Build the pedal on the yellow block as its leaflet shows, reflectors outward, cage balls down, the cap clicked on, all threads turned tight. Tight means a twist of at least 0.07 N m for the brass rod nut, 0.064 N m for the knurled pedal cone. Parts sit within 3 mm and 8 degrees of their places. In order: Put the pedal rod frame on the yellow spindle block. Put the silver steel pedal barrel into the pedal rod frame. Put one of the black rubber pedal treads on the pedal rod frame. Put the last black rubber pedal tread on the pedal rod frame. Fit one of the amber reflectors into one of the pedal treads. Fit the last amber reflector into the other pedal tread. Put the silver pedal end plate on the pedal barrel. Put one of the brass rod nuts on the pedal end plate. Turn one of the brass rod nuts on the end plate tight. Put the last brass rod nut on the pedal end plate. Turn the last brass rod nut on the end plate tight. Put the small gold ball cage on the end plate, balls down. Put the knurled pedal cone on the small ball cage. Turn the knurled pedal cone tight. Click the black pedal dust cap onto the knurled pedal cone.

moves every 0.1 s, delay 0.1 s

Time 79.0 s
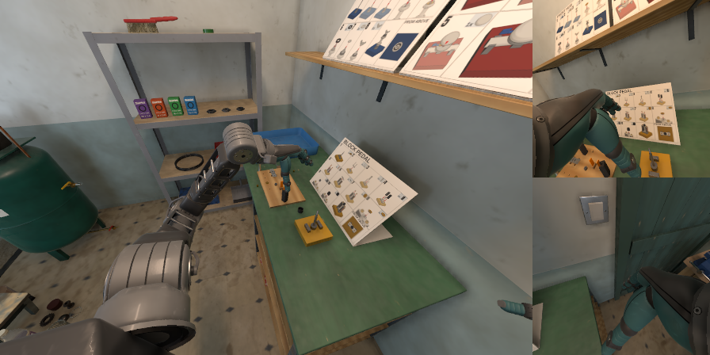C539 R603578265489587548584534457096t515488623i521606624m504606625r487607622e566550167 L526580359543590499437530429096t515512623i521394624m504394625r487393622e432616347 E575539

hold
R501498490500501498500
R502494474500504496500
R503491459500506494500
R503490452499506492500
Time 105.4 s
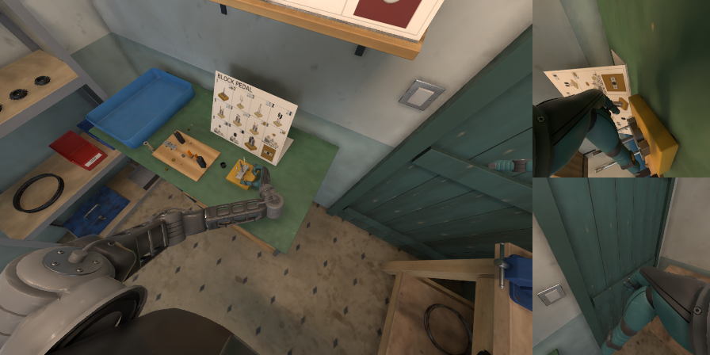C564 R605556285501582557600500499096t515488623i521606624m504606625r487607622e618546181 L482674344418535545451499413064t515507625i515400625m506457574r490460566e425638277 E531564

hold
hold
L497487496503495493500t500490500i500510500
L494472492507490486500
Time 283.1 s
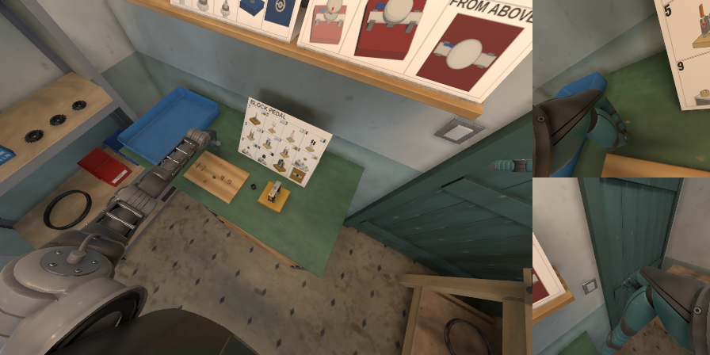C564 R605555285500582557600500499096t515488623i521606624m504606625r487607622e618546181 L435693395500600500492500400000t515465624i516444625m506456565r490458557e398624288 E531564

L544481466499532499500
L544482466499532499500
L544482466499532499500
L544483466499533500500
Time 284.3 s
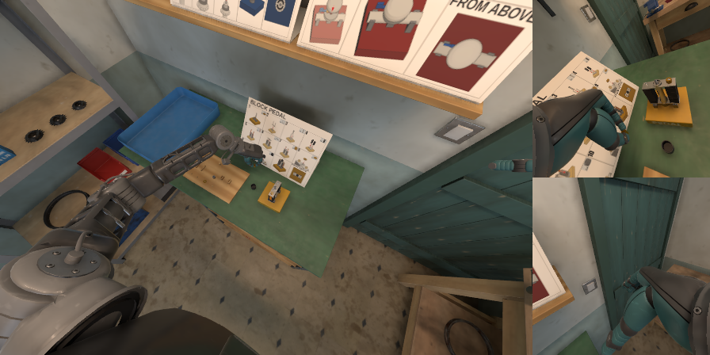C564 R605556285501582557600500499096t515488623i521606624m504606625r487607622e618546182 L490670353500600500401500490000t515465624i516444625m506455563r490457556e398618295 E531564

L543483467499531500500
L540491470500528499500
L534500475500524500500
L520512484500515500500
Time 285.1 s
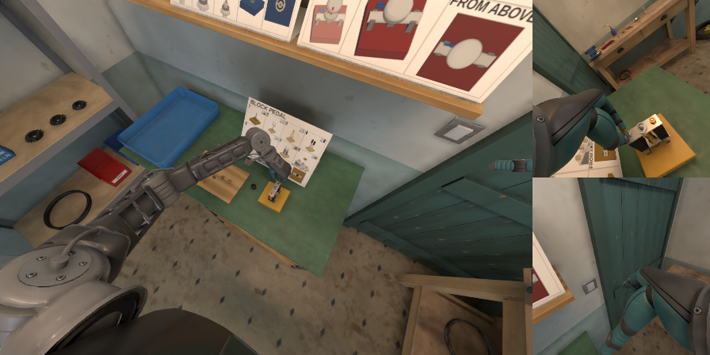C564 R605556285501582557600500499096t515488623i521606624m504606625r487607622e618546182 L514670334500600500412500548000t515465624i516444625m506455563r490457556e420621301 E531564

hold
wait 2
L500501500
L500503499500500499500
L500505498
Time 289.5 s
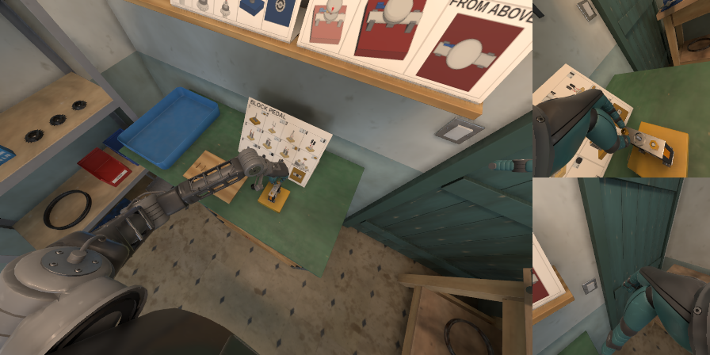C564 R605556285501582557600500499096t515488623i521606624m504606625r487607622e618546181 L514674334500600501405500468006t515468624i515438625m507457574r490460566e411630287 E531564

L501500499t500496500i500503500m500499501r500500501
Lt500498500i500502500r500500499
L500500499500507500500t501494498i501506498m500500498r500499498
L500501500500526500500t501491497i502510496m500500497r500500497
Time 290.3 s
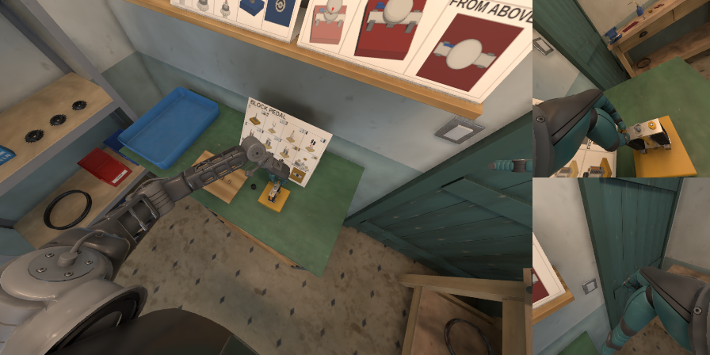C564 R605556285501582557600500499096t515488623i521606624m504606625r487607622e618546182 L514674334500600500405500531000t517465624i516443624m507456570r490459562e415625295 E531564

L501499501500557500500m500500497r500499497
L501499501500557500500t499490497i502509497m500500497r500499497
L501499501499555500500
L501499501499536501500m500500497r500499498
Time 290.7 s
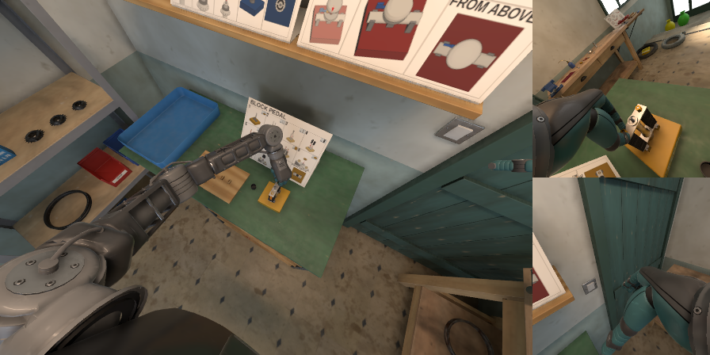C564 R605556285501582557600500499096t515488623i521606624m504606625r487607622e618546181 L514674334501600500460500592000t517464624i516443625m507456566r490459558e434617305 E531564

L501499501500514501500
L499500500
Lt498493498i500508497m500499498r500499499
Lt499496499i500505498m500499499
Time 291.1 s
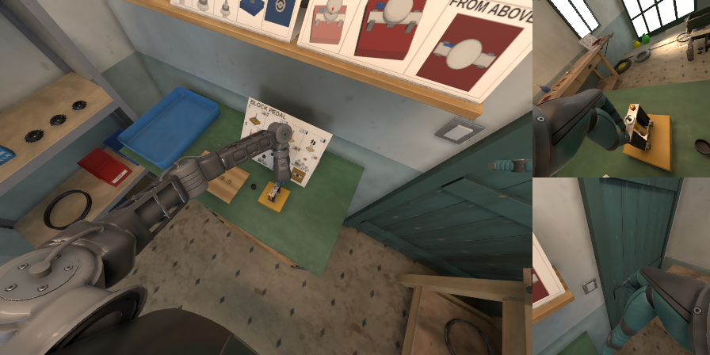C564 R605556285501582557600500499096t515488623i521606624m504606625r487607622e618546181 L514674334500600499481501598000t516464624i516443625m507455563r490457556e443613307 E531564

L500499500t500498500i501502500
L501499500501496500500t501500500i501499500m500501501r500501501
L501499500501478500500t500502500i500498500
L500500500500457500500
L498501500500446500500
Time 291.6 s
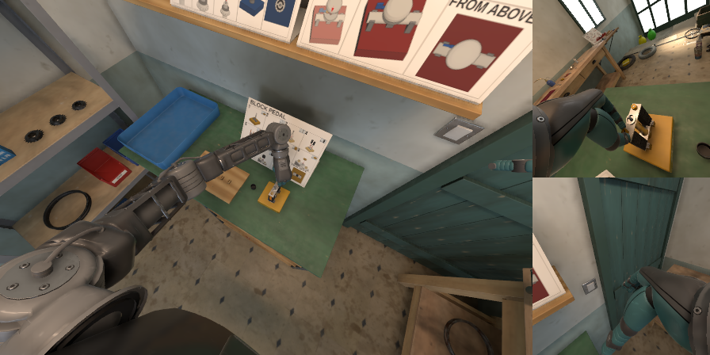C564 R605556285501582557600500499096t515488623i521606624m504606625r487607622e618546181 L514673334500600500468500595003t516466624i517441625m507456564r490458556e439615307 E531564

L499501500500443499500
L500500500500444499500
L499500500500445499500m500500501
L500500500500447499500i500499500m500500504r500501503
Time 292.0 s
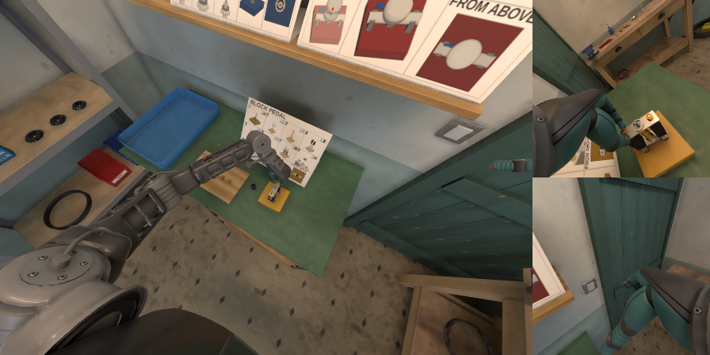C564 R605556285500582557600500499096t515488623i521606624m504606625r487607622e618546181 L514673334499600500405499531004t516467624i516440625m507456564r490458557e415625296 E531564

L500500500501450499500t500501500m500500505r500501504
L501499500501462499500m500501503
L501499500501481499500m500500502
Li499499500m499500502r500501503
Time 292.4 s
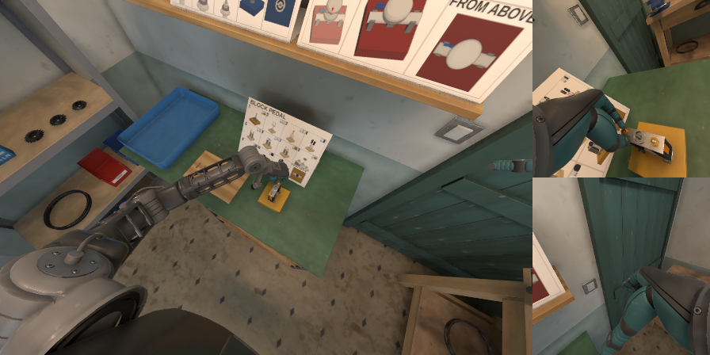C564 R605556285500582557600500499096t515488623i521606624m504606625r487607622e618546181 L514673334499600500404499471005t516467624i516439625m507456568r490459560e410628289 E531564

Lt499501500r500501504
Lm500500502r500500504
Lm500500502r500500503
Lt499497500i500504500m500500504
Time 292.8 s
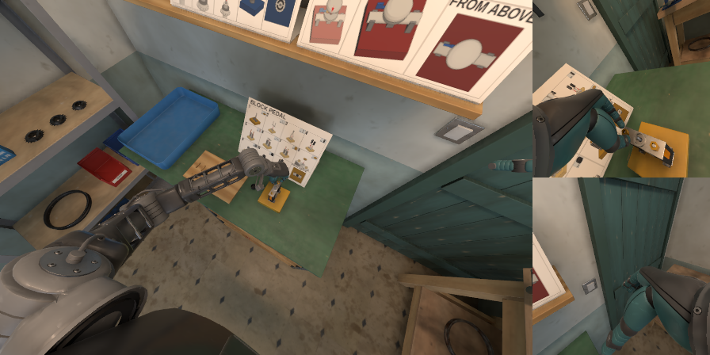C564 R605556285501582557600500499096t515488623i521606624m504606625r487607622e618546181 L514673334500600501406500467006t515468624i515438625m506457570r490460564e410629288 E531564

L500501499499501500500t500496499i500503499m500500503
L500502499t500497500i500503500
L500501500500501500500i500502499
L500500499500504500500t501494498i501507498m500500498r500500498
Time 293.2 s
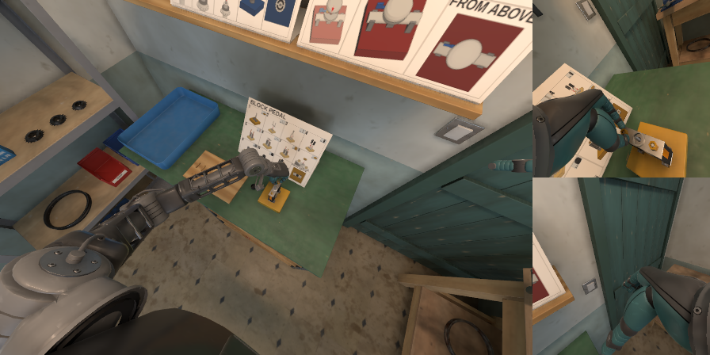C564 R605556285501582557600500499096t515488623i521606624m504606625r487607622e618546181 L514674334500600500405500468003t515466624i516440625m506457574r490460566e410629288 E531564

L500500500500521500500t501490497i501510497m500500497r500500497e502493511
L500501500500540500500m500500497
L499500501500550500500m500500497r500500497
L500500501500553500500t501490497i501509497m500500497r500500497
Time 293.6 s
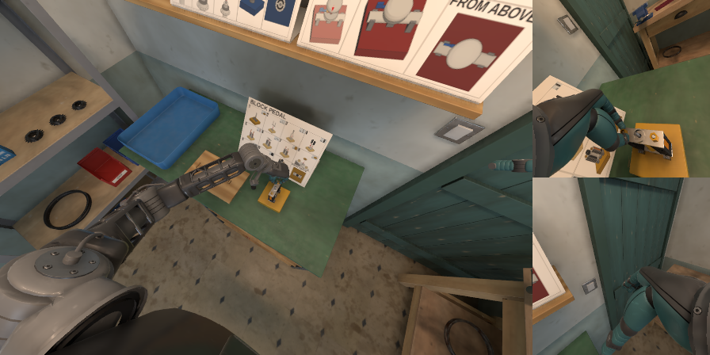C564 R605556285501582557600500499096t515488623i521606624m504606625r487607622e618546181 L514674334499600500400499508000t515465624i516442625m507457571r490460563e414624296 E531564

L500500500499554500500m500500497
L500500500499556500500m500500497r500500497
L500500500500558500500e551477523
L501499500500557501500m500500497r500499497
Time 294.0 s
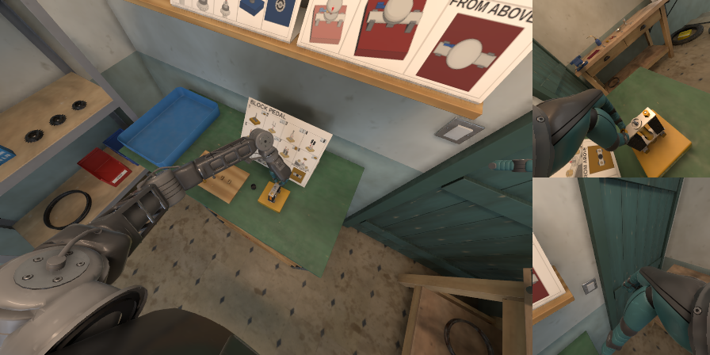C564 R605556285501582557600500499096t515488623i521606624m504606625r487607622e618546181 L514674334501600500438500579000t515464624i516442625m507456567r490460559e432616306 E531564

L500499501500540501500
L500499500499517501500m500500497
L499499500500504501500m500499498r500499499
hold
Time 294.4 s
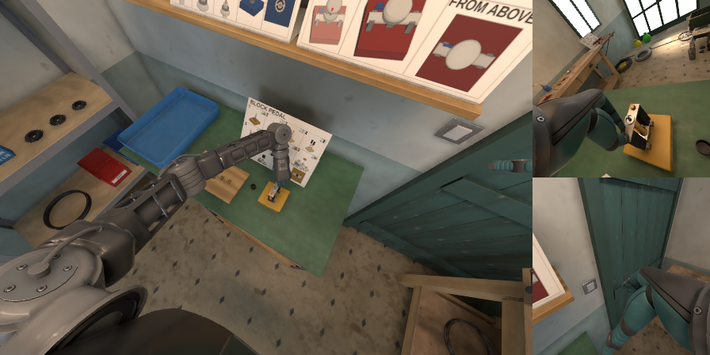C564 R605556285501582557600500499096t515488623i521606624m504606625r487607622e618546181 L514674334500600499481501598000t515464624i516442625m507456564r490459557e442612308 E531564

Lt501492497i501508497m500499499r500499499
L500500500t500496499i500504499
L500500500500499500500t500501500i500499500m500501501r500501501
L500500500500482500500t500502500i500498500m500501501r500501501
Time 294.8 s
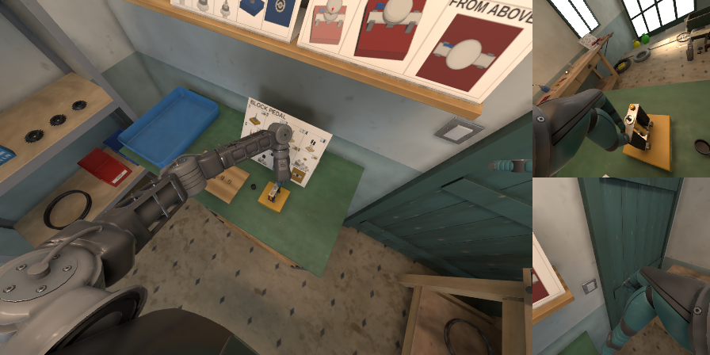C564 R605556285501582557600500499096t515488623i521606624m504606625r487607622e618546181 L514674333500600500481500598002t515465624i516442625m507455563r490458556e442612308 E531564

L500500500500460500500
L498501500500447500500e448517488
L499501500500443499500
L500500500500444499500
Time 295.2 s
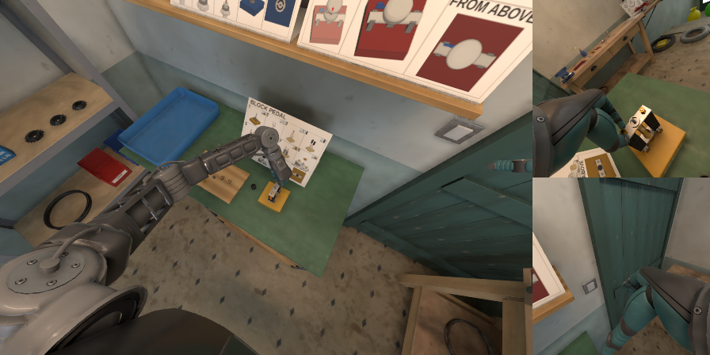C564 R605556285500582557600500499096t515488623i521606624m504606625r487607622e618546181 L514674334499600500421499562004t515467624i516440625m507456564r490459557e423619304 E531564

L500500500500445499500e460515476
L501499500500447499500e475527464
L500499499500448499500e487530460
L500500499500457499500
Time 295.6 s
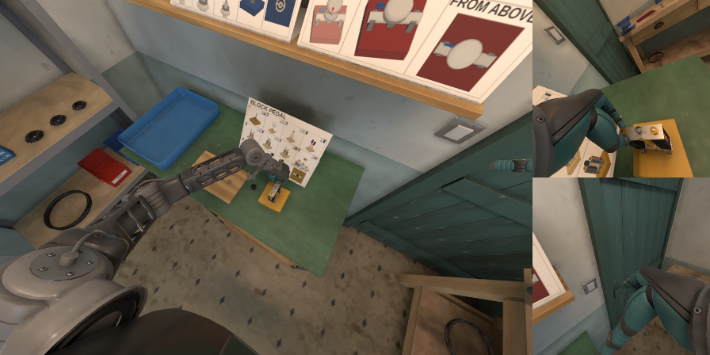C564 R605555285500582557600500499096t515488623i521606624m504606625r487607622e618546182 L514674334499600499401499487004t515467624i516440625m507456564r490459557e412628290 E531564

L500499501501478499500t500501500i500499500m500501503r500501503
L500499502501494500500m500501505r500501505
Li499499500
Li499499500m499500504r500500504
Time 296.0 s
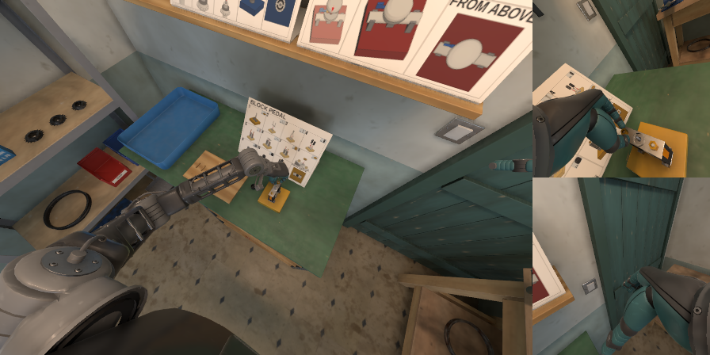C564 R605555285500582557600500499096t515488623i521606624m504606625r487607622e618546181 L514674334500600500405500468004t515467624i516439625m507457568r490460561e411630287 E531564

Lt500501501m499500504r500500504
Lt500498501i500503501m499499505r500500504
Lt500498500i500502500
Lt500497500i500503500
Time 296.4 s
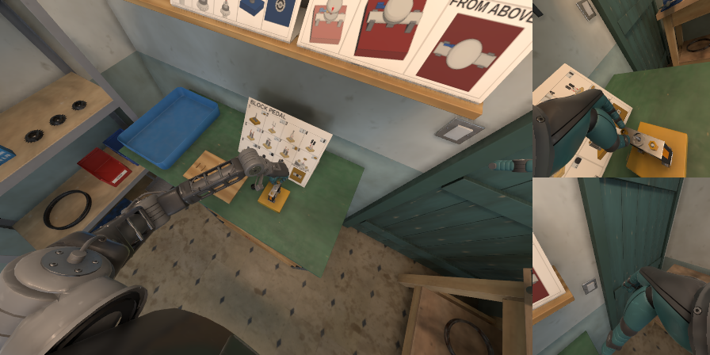C564 R605555285501582557600500499096t515488623i521606624m504606625r487607622e618546181 L514674334500600500405500468004t515467624i515440626m506456573r490460566e411630287 E531564

L500501500500501500500t501496499i501504499
L500501500500503500500t501492498i501508498m500500498r500500498
L500500500500519500500t501488496i502512496m500500497r500500497
L500500500500538500500t501489497i502510497r500500497
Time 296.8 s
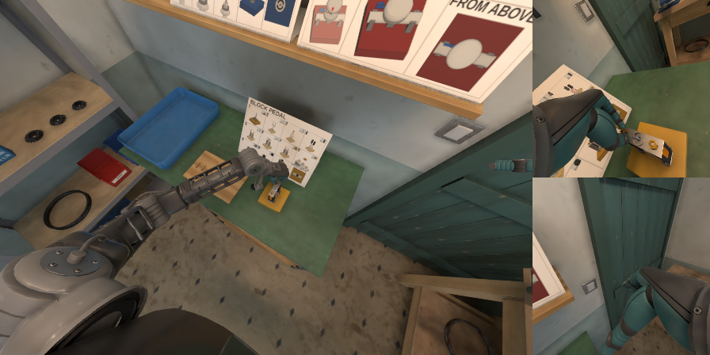C564 R605555285501582557600500499096t515488623i521606624m504606625r487607622e618546182 L514674334500600500404500473001t515465624i516442625m506456573r490460565e411630287 E531564

L499500502500549500500m500500497r500500497e517484526
L500500501500553500500t501492498i501509497m500500497r500500497
L501500500500555500500t499494498i500508497m500500497r500500497
L500500500500556500500t499495499i501506498m500500497r500500497
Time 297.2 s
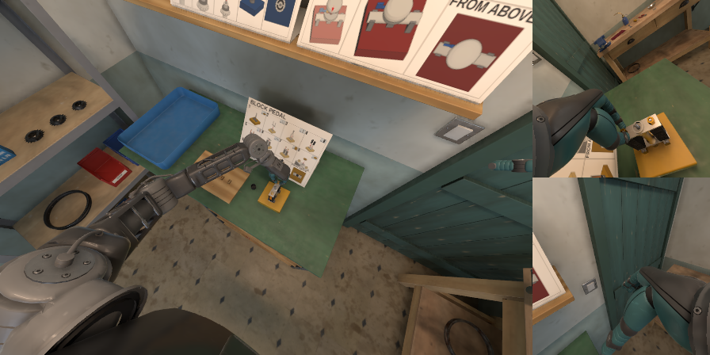C564 R605556285501582557600500499096t515488623i521606624m504606625r487607622e618546181 L514674334500600501416500554000t516464624i516442625m506456569r490460560e422622300 E531564

L500500500499557500500t499496499i501505499m500500497r500499498
L501499500499557501500i501504499
L501499500500543501500t498497499i500503499r500499500
L500499500500520501500t498498499m500500501r500500501
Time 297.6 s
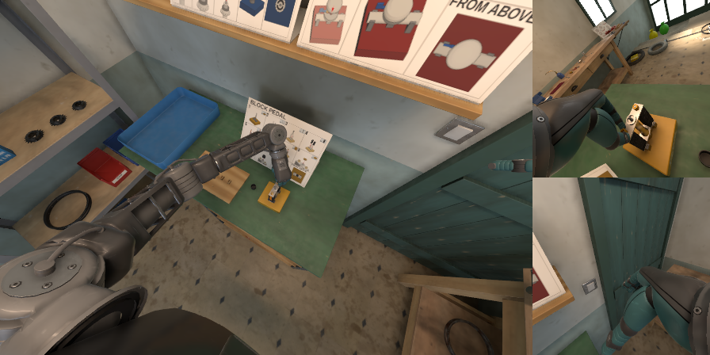C564 R605556285501582557600500499096t515488623i521606624m504606625r487607622e618546181 L514674334501600500477500597001t516464624i516442626m506456566r490459558e442614307 E531564

Lt498499499i500502499m500501502r500500502
Lm500501503r500500503
Lt500498499m500500502
Lt500499500i500501500m500499500r500501500
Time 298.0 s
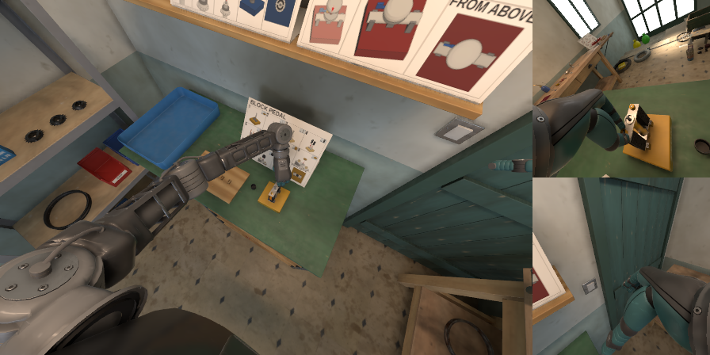C564 R605556285501582557600500499096t515488623i521606624m504606625r487607622e618546181 L514674334500600500481500598001t515465624i516442625m506456569r490459561e443613307 E531564

L500500500t500500501i500500501m500500498r500500498
L500500500500485500500t500502500i500498500
L500501500500462500500t500503500i500498500m500500499
L498501499500448500500
L499500500500443499500i499498500m500500501r500500501
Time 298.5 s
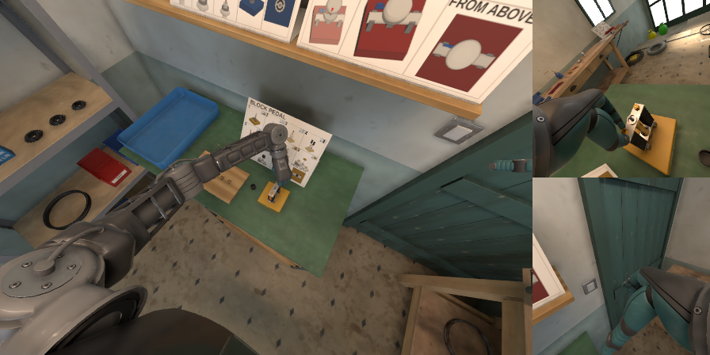C564 R605556285501582557600500499096t515488623i521606624m504606625r487607622e618546181 L514674334500600500456500590004t515467624i516440626m506456567r490459559e436617306 E531564

L500500500500443499500m500500502r500501503
L500500500500445499500m500500502r500501504
L500500500500447499500i500499500m500500502r500501504
L500500499500449499500m500500502r500500503
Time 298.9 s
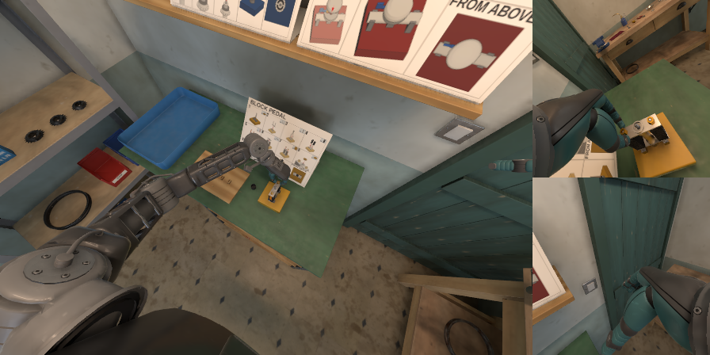C564 R605556285500582557600500499096t515488623i521606624m504606625r487607622e618546181 L514674334499600500402499517006t515468624i515438626m506456569r490460563e413626294 E531564

L501499499501457499500m500500502r500500502
L501499500501475499500m500500502
Lm500500502r500500501
Lm500500502
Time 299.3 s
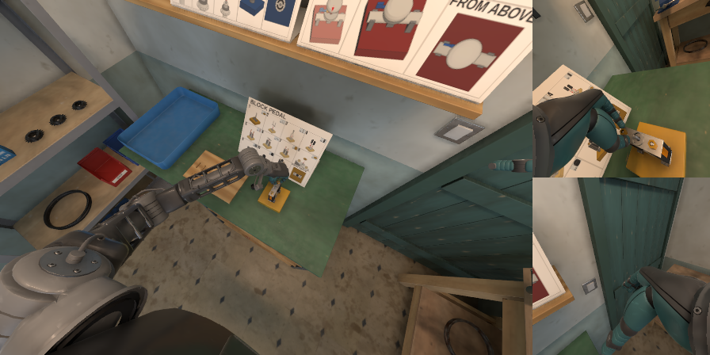C564 R605556285500582557600500499096t515488623i521606624m504606625r487607622e618546181 L514674334500600500406500467006t515468624i515438626m506456572r490460565e410629288 E531564

Lm500500502
Lt500499500i500502500m500500502
Lt501495499i501506499m500500501r500500499
L500500500500501500500t500498500i500502500r500500501
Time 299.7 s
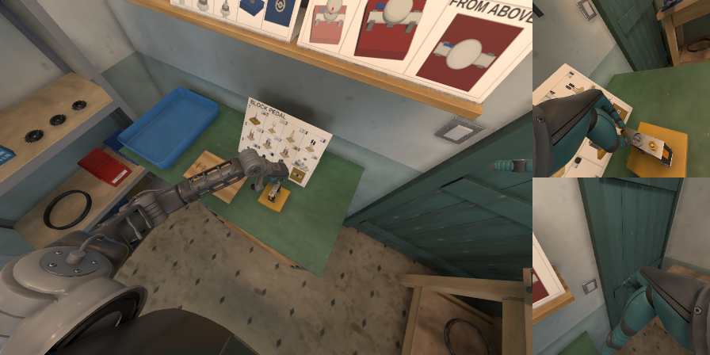C564 R605556285501582557600500499096t515488623i521606624m504606625r487607622e618546181 L514674334500600500405500467004t515467624i516440626m506456574r490460566e410629288 E531564

Lt500496499i500504499r500500499
L500501500500507500500t501493498i501508497m500500497r500500498
L500501500500525500500t501490497i502511496r500500497
L500501500500542500500m500500497r500500497
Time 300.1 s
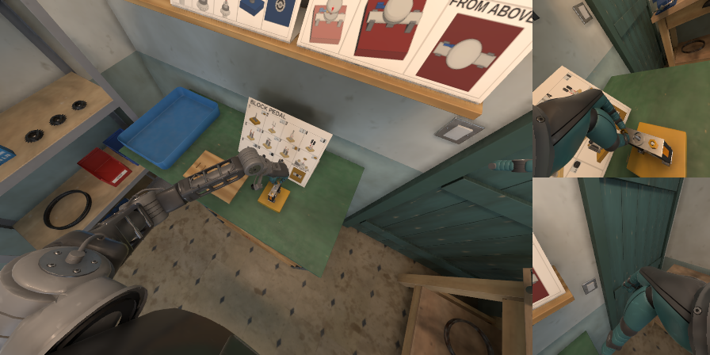C564 R605556285501582557600500499096t515488623i521606624m504606625r487607622e618546182 L514674334500600500401500485000t515465624i516443625m506456572r490460564e410627291 E531564

L499500502500550500500t501491497m500500497r500500497
L500499501500553500500t500491497m500500497r500500497
L500499501500555500500m500500497r500500497
L501499501500557500500m500500497r500499497
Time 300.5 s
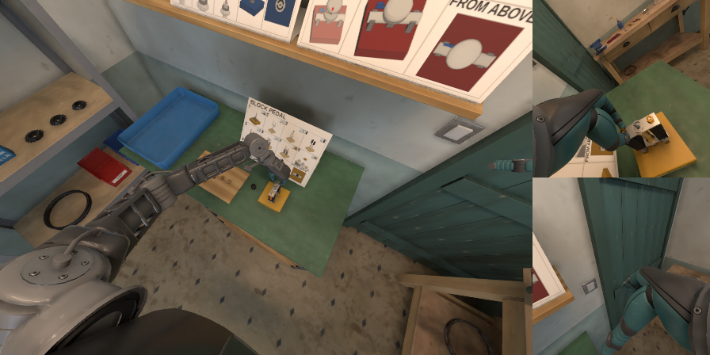C564 R605556285501582557600500499096t515488623i521606624m504606625r487607622e618546182 L514674334500600500413500550000t517464623i516443625m507456569r490460560e418622299 E531564

L501499500499558501500
L501499500499555501500t498492497m500500497r500499498e553476517
L500499500500536501500
L499499500500514501500m500500497r500499498
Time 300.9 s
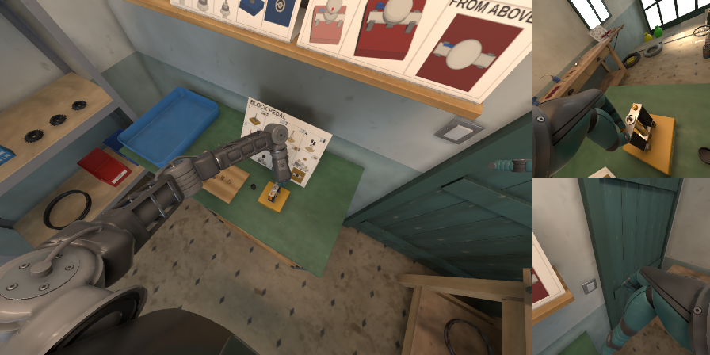C564 R605555285501582557600500499096t515488623i521606624m504606625r487607622e618546182 L514674334501600499475501597000t516464623i516442625m507456565r490459557e439613308 E531564

hold
hold
L501498500t500493498i501507498m500499499r500499500
L501498500501495500500t500497499i500503499m500499500r500499500
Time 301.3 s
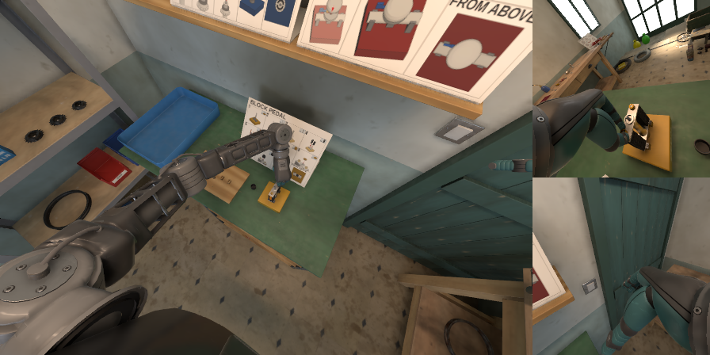C564 R605555285501582557600500499096t515488623i521606624m504606625r487607622e618546181 L514674333500600499481501598000t515464623i516443625m507456563r490458556e442612309 E531564

L501499500501476500500t500501500i500499500m500500501r500501500
L500500500501455500500r500501500
L499500500500445499500
L499500500500444499500
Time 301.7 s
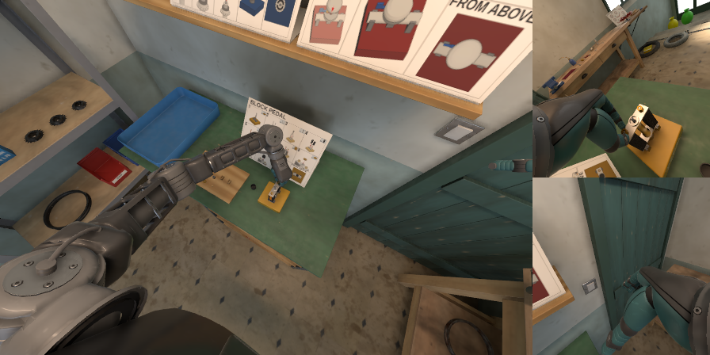C564 R605556285500582557600500499096t515488623i521606624m504606625r487607622e618546181 L514673334499600501431499573003t515466623i516441625m507456564r490458556e427618305 E531564

L500500500500445499500
L501500500500446499500e464517474
L500500499500447499500e478527463
L500500499501448499500e489528461
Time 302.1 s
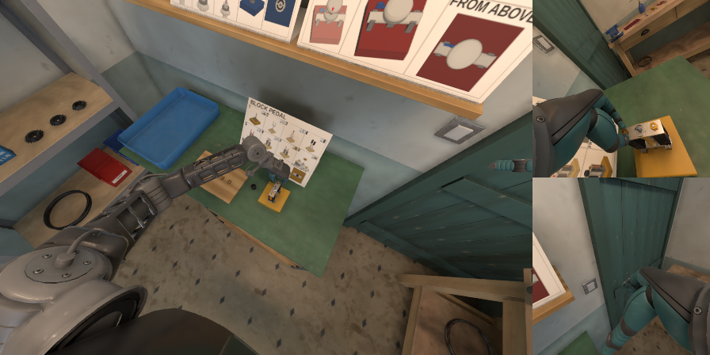C564 R605556285500582557600500499096t515488623i521606624m504606625r487607622e618546181 L514673334499600500400499510003t515466623i516441625m507456564r490458556e414622298 E531564

L500500500501463499500
L500500501501484499500
L500500502
hold
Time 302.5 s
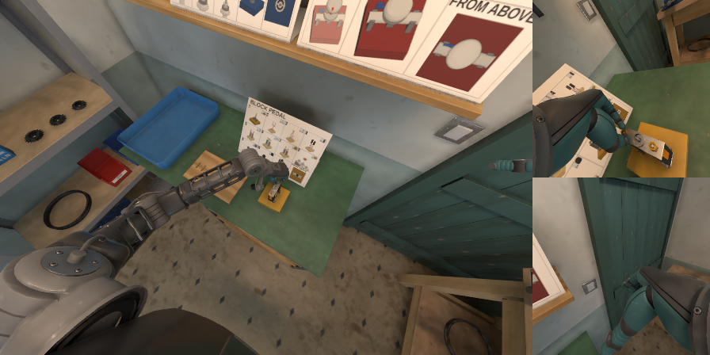C564 R605556285500582557600500499096t515488623i521606624m504606625r487607622e618546181 L514673334500600500406500467003t515466623i516441625m507456564r490458556e411630286 E531564

Lt500502501i499498501m500501505r500501505
Lt500498500i500503499m499501510r500502509
L500501500500501500500t500493499i501507498m500500506r500501506
Lt501489497i502511496m500499499r500499499
L500500500500502500500m500500497r500500497
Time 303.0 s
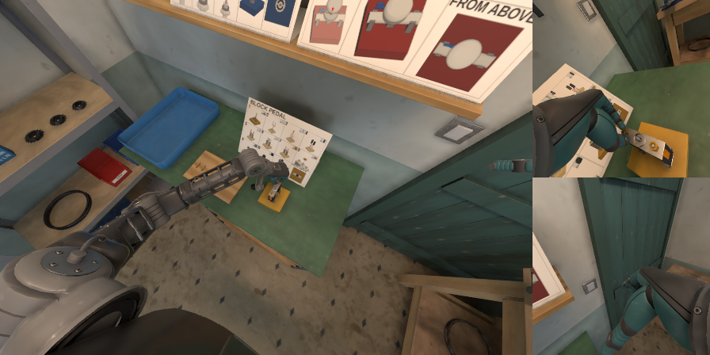C564 R605556285501582557600500499096t515488623i521606624m504606625r487607622e618546181 L514674334500600500405500467002t516466624i516442625m506457572r490460563e411631286 E531564

L500500499500517501500i501509497m500500497r500500497
L500500499500537501500m500500497r500499497
L500500501500549500500t501493498i501507498m500500497r500499497e516484527
L500500500499553500500t501492498m500500497
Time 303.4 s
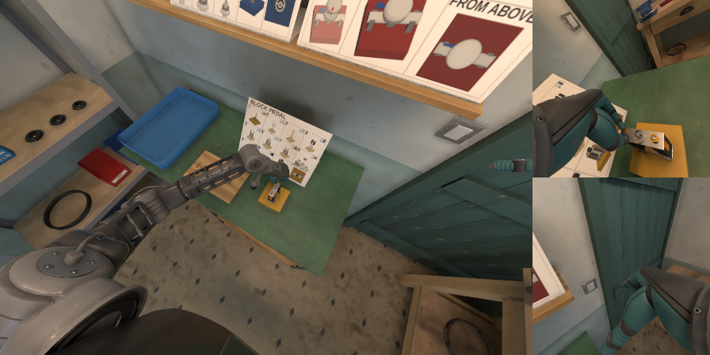C564 R605556285501582557600500499096t515488623i521606624m504606625r487607622e618546181 L514674334499600501400499504000t515465624i516443624m507456567r490458559e414625294 E531564

L501500500499554500500t501491497i502509497m500500497r500499498
L500500500499556500500
L500500500500557501500i501509497m500499498
L501499500500557501500
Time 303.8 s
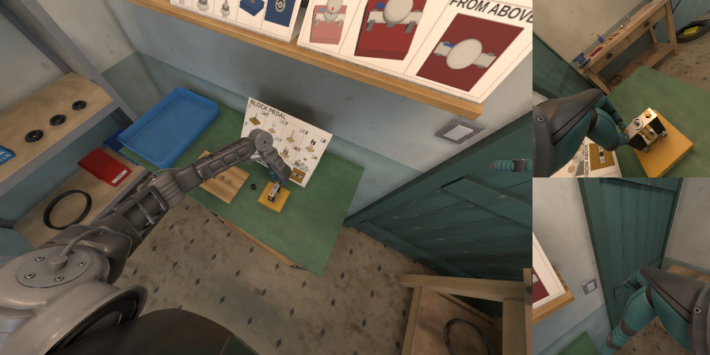C564 R605555285501582557600500499096t515488623i521606624m504606625r487607622e618546182 L514673334500600501435500576000t515464624i517443625m507456564r490457556e432618305 E531564

L500499500499544501500
L500499500499522501500
hold
Lt500493498i501508498
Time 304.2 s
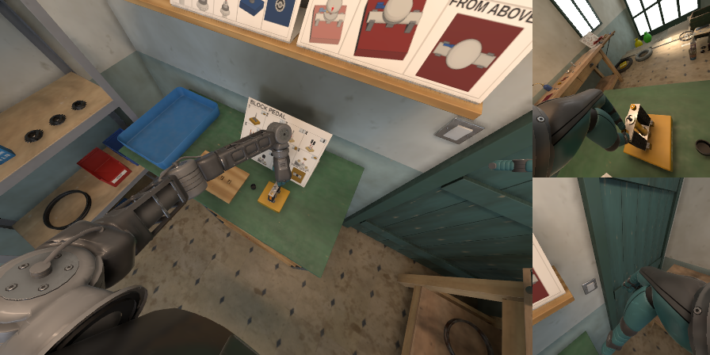C564 R605555285501582557600500499096t515488623i521606624m504606625r487607622e618546182 L514673334501600499481501598001t516464624i516442625m507455563r490457556e443613307 E531564

Lt500496499i500504499
Lt500498499i500502499
Lt500499500i500500499
L500500500501487500500t500501500i500499500
L500501500501464500500i500499500
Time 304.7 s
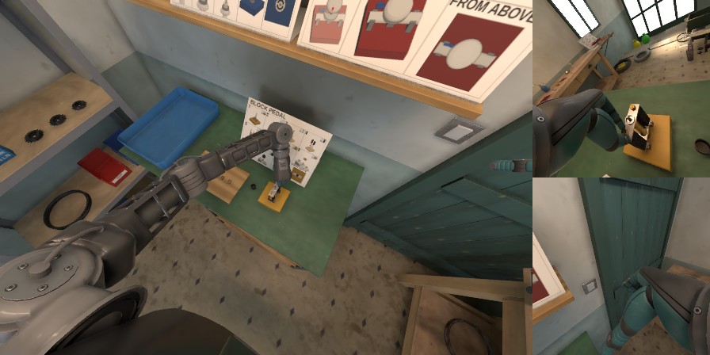C564 R605555285501582557600500499096t515488623i521606624m504606625r487607622e618546181 L514673334500600500474500596003t515466624i516441625m507455563r490457556e441614307 E531564

L499501500500449500500
L499501500500444499500
L500500500500443499500
L499500500500444499500
